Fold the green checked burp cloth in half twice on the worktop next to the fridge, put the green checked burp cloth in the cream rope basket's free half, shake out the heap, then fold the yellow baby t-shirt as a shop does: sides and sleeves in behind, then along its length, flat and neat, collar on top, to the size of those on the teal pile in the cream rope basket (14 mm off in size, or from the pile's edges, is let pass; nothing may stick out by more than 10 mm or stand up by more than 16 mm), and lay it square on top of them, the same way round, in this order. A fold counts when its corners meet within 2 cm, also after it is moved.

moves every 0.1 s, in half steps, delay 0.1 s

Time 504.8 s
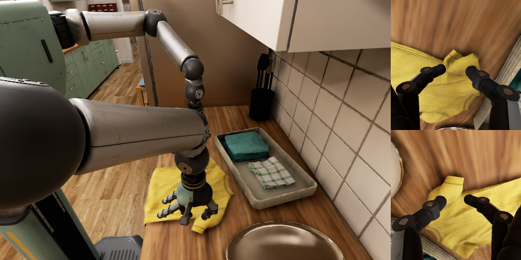C533 R496631339501600507401499515025t500477644i523601631m500519646r477600632e464519279 L498629420500600492593502537029t500524645i523398629m500477646r477397629e458520477

R498502504498470498500t500500501i500504497 L501500494496468502500e502508498
R499502506500468498500i500503498r500503498 L501502494496466502500
R497502506500468498500i500503497 L501502492496464502500
R496504504498468498500r500504496 L501502494494462505500
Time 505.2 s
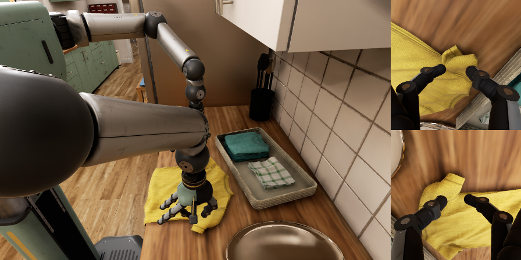C533 R496632340500600506400501493025t500478645i523602630m500520647r477600632e465518282 L499629419501599490581505558029t500524645i523398629m500477646r477398629e457522477

R496504504498466498500i500502498r500503497 L501502494494462505500
R496504504498468498500r500502498e508492519 L501502494496464502500
R496506504498468498500 L499504494496464502500
R498506504500468498500 L499504494496464502500
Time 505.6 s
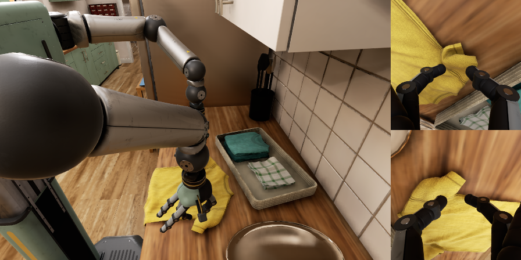C533 R496633341500600504405501468026t500478645i523600631m500520647r477602629e466517285 L499630417502599486561510578029t500524645i523398629m500477646r477398629e456525478

R498508504500468498500 L499506494496464502500
R498508504498466498500 L501504494494464503500
R496508504498468498500 L500506496494464503500
R496508502498468498500 L500506496496464502500e498512500
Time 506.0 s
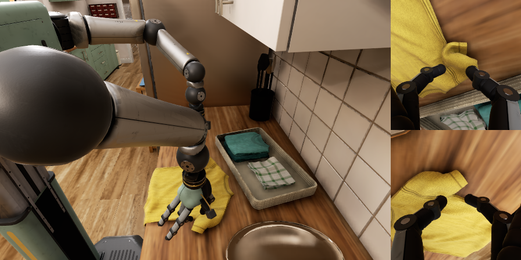C533 R496635342500600503416502445026t500478645i523601631m500520647r477602629e468516288 L500632416503599483537514592029t500524645i523398629m500477646r477398629e455529480

R496508504498468498500e505512510 L497506494496464504500
R498508504500466498500e503516506 L497506494494464503500
R498510500500468500500e501514510 L498508496494464503500
R498510502498470500500e508504517 L498508496496466502500
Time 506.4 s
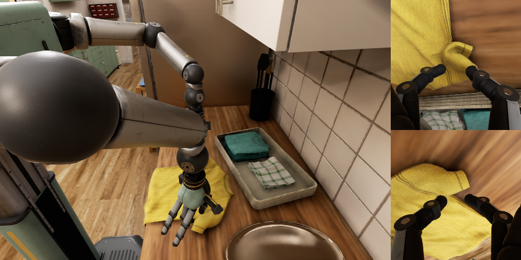C533 R496638343500600502432502426026t500478645i523601631m500520647r477602629e468518290 L500634415506598481510519598029t500524645i523398629m500477646r477398629e454532481

R496512502498472498500e506508515 L498510496496468504500
R498512504498474498500e503520508 L500512496494470505500e500510496
R498516502500476500500e501524506 L498516498492472505500e494516503
R500516500500476500500e503518510 L496518496494476503500
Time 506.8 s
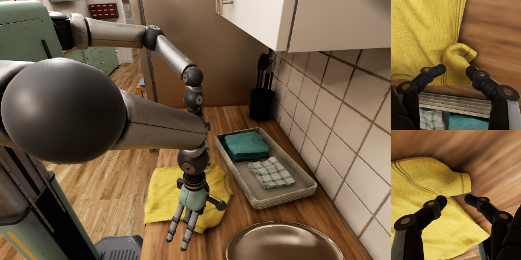C533 R496640344500600501449501414026t500478645i523601631m500521647r477602629e469520292 L500636415507597479486522597029t500524645i523398629m500477646r477398629e453534482

R498516500498480498500 L496516498494478503500
R498512502498484498500 L498512498494482503500
R498508500500488500500 L500508500496486502500
R498504500500492500500 L498506498498492502500
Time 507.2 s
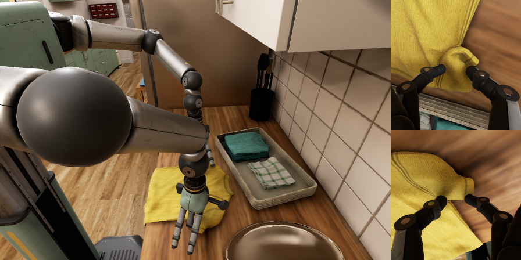C533 R496644344500600500462500408026t500478645i523601631m500521647r477602629e469522294 L500640414508597476471526592029t500524645i523398629m500477646r477398629e451538484

L498502498500496500500
hold
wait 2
R498500500 L496500500
R500506500 L498506500
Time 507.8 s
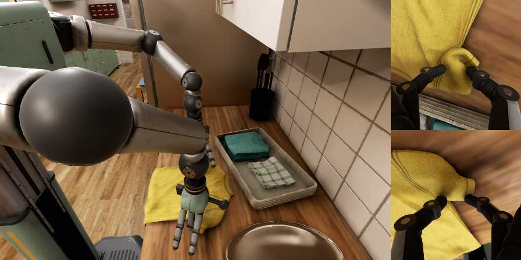C533 R496644344500600500464500407026t500478645i523601631m500521647r477602629e470522294 L500641414509597476468526591029t500524645i523398629m500477646r477398629e451539484

R502512500 L498510498
R500514498 L498510498
R498514498 L496508500
R498510498
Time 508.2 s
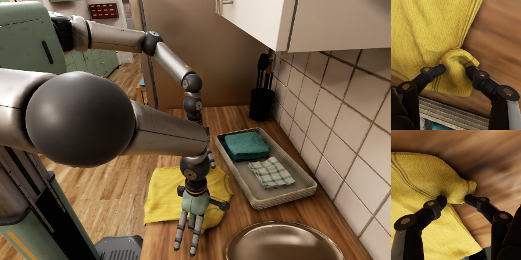C533 R497647344500600500464500407025t500478645i523601631m500520647r477602629e470524295 L500643414509597476468526591029t500524645i523398629m500477646r477398629e451540483

L498502498
Rt500499500
R498504496
L500500498
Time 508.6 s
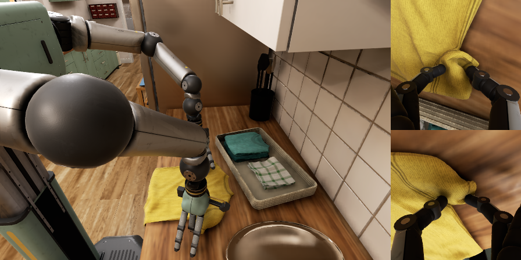C533 R497647344500600500464500407025t500478645i523601631m500521646r477602629e470525295 L500643414509597476469526591029t500524645i523398629m500477646r477398629e451541483

L500502498
hold
R498502498t500501500i500502498m500499500
Rt500504500m500496500 L494502501
L488502503
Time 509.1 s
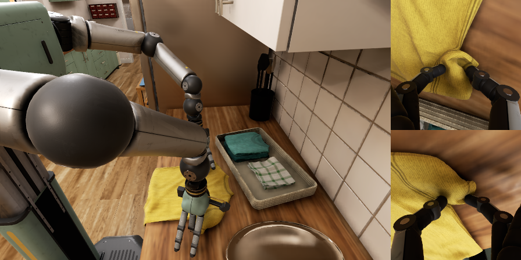C533 R497647344500600500464500407025t500478645i523601631m500520646r477602629e470524295 L500644414509597476469526591028t500524645i523398629m500477646r477398629e451541483

Rt500504500m500496500 L485502506
R496504496t500504500m500496500 L485502506t500502501
Rt500504500m500496500 L485504506t500503501
R496502496t500504500m500496500 L485504506
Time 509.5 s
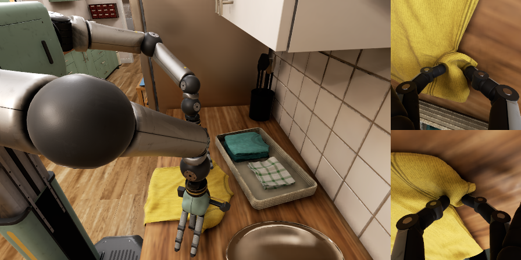C533 R497647344500600500464500407016t500482645i523600631m500515646r477602629e470524295 L498644415509597476469526591027t500522644i523398629m500477646r477398629e449541484

Rt500504500m500496500 L485504506t500504501
Rt500504501m500496501 L485506506t500505501
R498504498t500504501m500496501 L485506508
Rt500504500m500496500 L483504508t500506502
